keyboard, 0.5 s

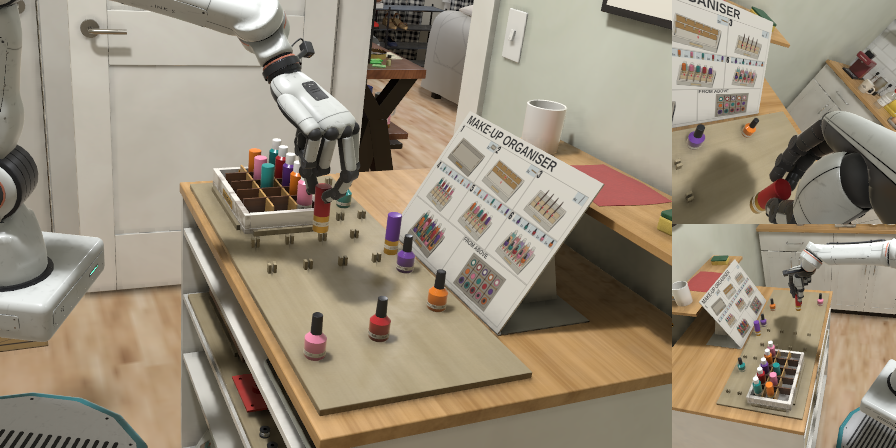R 17 468 1217, 2 100 -1, 81 -2 -59, 19, tips 21 47 176, 34 87 178, 9 87 178, -14 61 80, -31 59 72. Camera 668, 3 40 92, 100 -8 0

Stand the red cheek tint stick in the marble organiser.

> a38 f1 w115 e1 x15
